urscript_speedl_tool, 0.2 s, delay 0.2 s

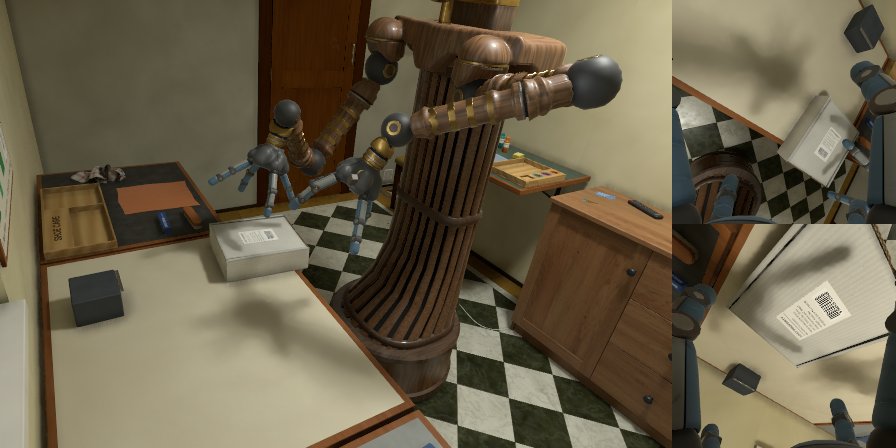R -201 609 1278, -31 92 -25, 50 -6 -86, 195, tips 0 -110 179, 146 0 157, 0 110 179, -146 0 158. L 28 526 1025, -52 85 -7, -77 -50 -40, 195, tips 0 109 179, 146 0 158, 0 -110 179, -146 0 158. Base. Camera 1568, 4 47 88, 100 -9 0

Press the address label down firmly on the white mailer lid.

speedl(in_tool([0.001, -0.032, -0.073, -0.09, -0.12, -0.01]), a=5) # right
rq_move(0) # right
set_thumb([0.000, 0.000, 0.000]) # right
set_index([0.000, 0.000, 0.000]) # right
set_middle([0.000, 0.000, 0.000]) # right
set_ring([0.000, 0.000, 0.000]) # right
speedl(in_tool([0.009, 0.007, -0.019, 0.00, 0.00, 0.00]), a=5) # left
rq_move(0) # left
set_thumb([0.000, 0.000, 0.000]) # left
set_index([0.000, 0.000, 0.000]) # left
set_middle([0.000, 0.000, 0.000]) # left
set_ring([0.000, 0.000, 0.000]) # left
set_base([0.000, 0.000, 0.00])
